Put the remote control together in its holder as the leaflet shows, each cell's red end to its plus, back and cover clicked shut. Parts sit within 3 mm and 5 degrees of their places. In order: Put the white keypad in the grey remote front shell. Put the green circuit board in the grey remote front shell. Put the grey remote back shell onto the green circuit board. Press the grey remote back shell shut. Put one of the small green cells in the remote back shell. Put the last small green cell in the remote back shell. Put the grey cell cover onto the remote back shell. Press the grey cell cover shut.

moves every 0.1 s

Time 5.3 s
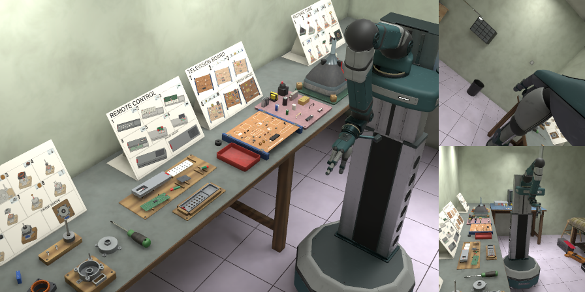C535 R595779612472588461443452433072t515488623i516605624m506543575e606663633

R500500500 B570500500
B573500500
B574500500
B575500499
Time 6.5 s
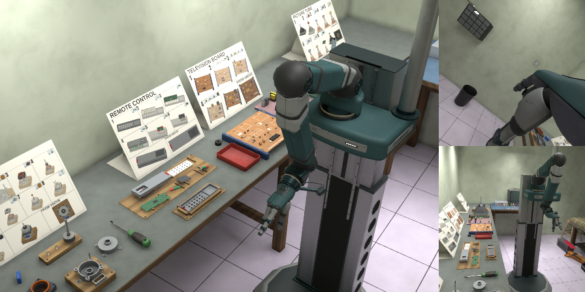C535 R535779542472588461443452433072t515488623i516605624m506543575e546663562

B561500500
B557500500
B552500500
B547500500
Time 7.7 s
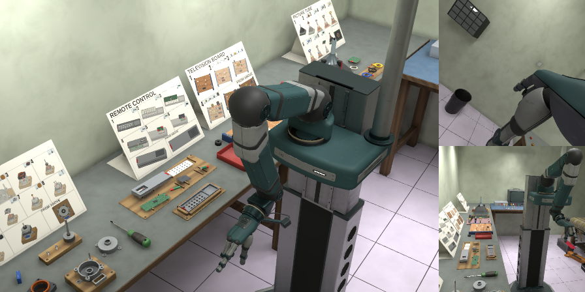C535 R507779509472588461443452433072t515488623i516605624m506543575e516663527

hold
hold
R500501500
R500506500e500506500
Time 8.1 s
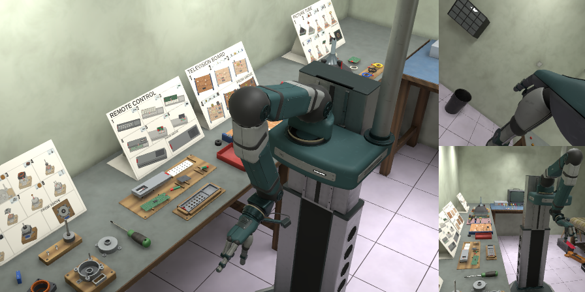C535 R507779509472588461443452433072t515488623i516605624m506543575e516663527

R500514500e500514500
R500522500e499522499
R500525500e498526498
R500523500e499524499
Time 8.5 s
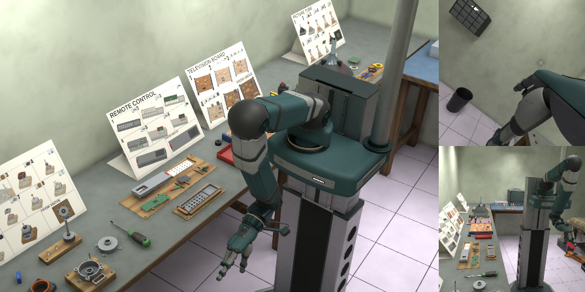C535 R507788509472588461443452433072t515488623i516605624m506543575e516672527

R500521500e500521500
R500520501e500520501
R500521501e500521501
R499521501e500521501
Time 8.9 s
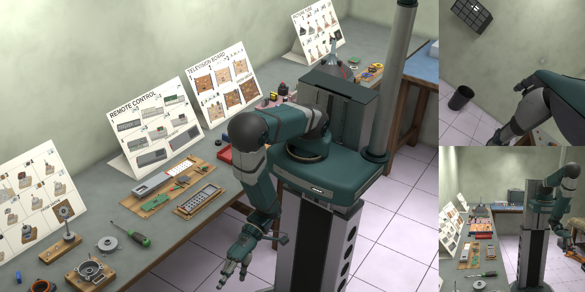C535 R507797509472588461443452433072t515488623i516605624m506543575e516681527

R499517500e501516502
R500510500500500500500e502509502
hold
hold
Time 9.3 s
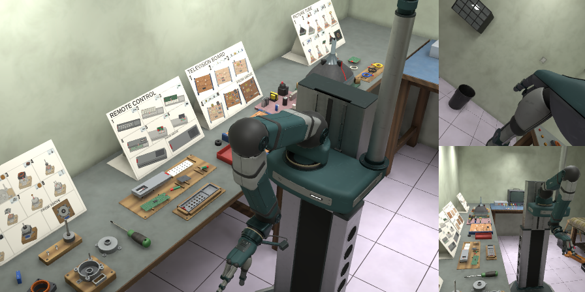C535 R507801510472588461443452433072t515488623i516605624m506543575e516685527

hold
hold
R497500501500501500500t500501500i500499500
R481499508502506499500t500512501i500489501
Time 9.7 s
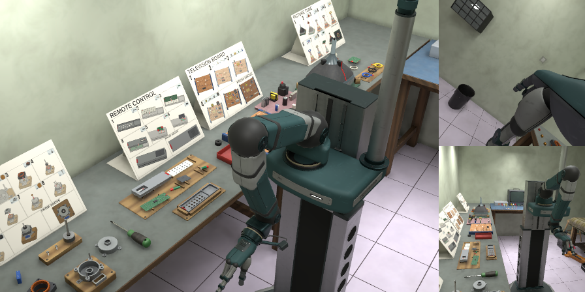C535 R506801510472588462442453434070t515489623i516604624m506543575e516685528

R461498517503511499500t500512501i500488501
R444498529504516498500t500513499i499485495
R435498539505519497500t500511493i500486487
R433498548505521496500t500513486i500488485
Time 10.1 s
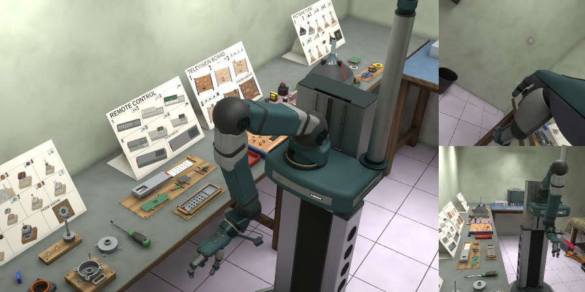C535 R483800523468591474426459447041t515507620i515582616m506543575e506679542

R435499555505521496500t500510486i500496493
R439500561505520496500t500505496i500499500
R444501566505520496500t500508498i501492496m500500497
R450501571504520496500t500502499i500498499m500500499
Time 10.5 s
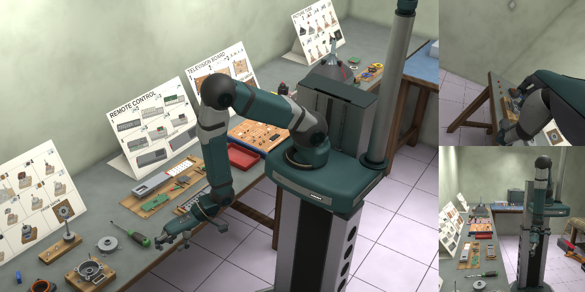C535 R459801548468594489411466469027t515517611i516575610m506544573e498673563

R456502575504520495500t500505497i500495499m500500498
R462502578503519495500t500496498i499504500m500500501
R468503581503519495500
R474504584503518495500t500496499i500504499
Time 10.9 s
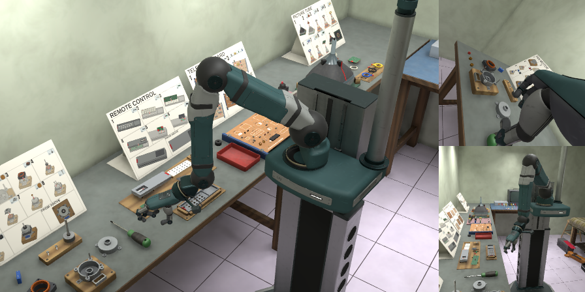C535 R444802579474597500404474493031t515515609i516578610m506543574e495671583

R480504586502518495500m500500501
R487504587502518495500
R493504587501518495500
R500505587501517495500
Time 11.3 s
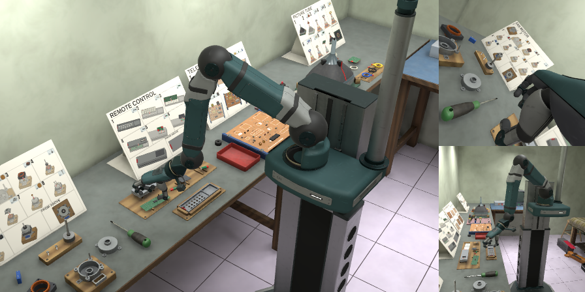C535 R439804614482598507403481518032t515514608i516579609m506543574e495671602

R506505588501517495500
R512505587500517495500
R517505586500517495500
R523505585500516495500
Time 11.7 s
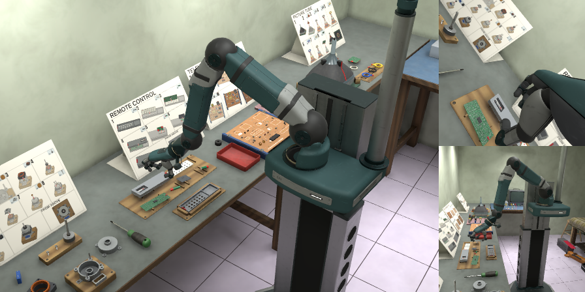C535 R444806649492599510409488540032t515514608i516579609m506543574e500673620

R529505583499516495500
R535505581499516495500
R539505579499516496500
R542508576498516496500
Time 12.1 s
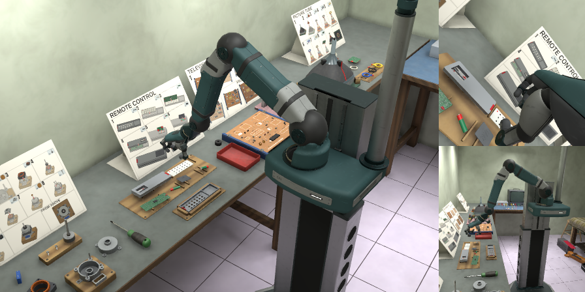C535 R458808681500600508420495560032t515514608i516579609m506543574e509676636

R540514572498514496500
R519532563499509497500
R496548550500505498500
R484550534
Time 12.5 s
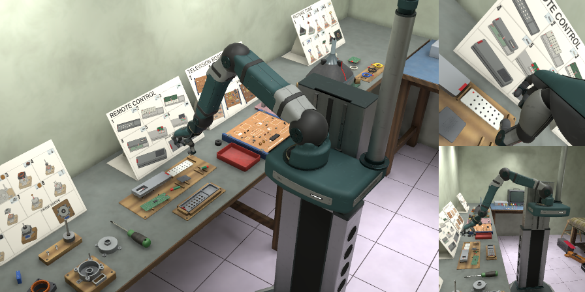C535 R463823704505600505428500570032t515514608i516579609m506543574e512691650

R484539522501500500500
R491521510
R497508503
hold
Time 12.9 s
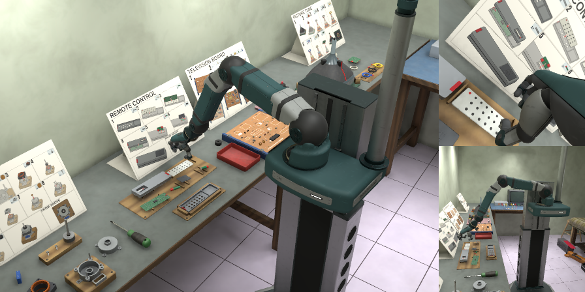C535 R459831708505600506428500569032t515514608i516579609m506543574e511703653

hold
hold
hold
R499510489500499501500
R499520481500498501500
